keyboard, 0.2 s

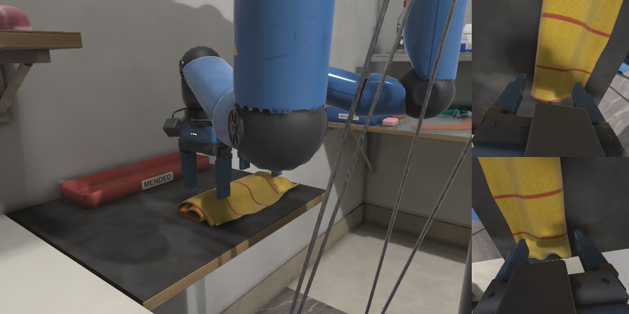R 50 243 804, 1 100 0, -76 1 65, 80. L -61 242 678, 0 100 0, 75 0 -66, 80. Base. Camera 293, 0 26 97, 100 2 0

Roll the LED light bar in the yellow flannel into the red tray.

R> a4 f18 s4 L> d3 f18 w4
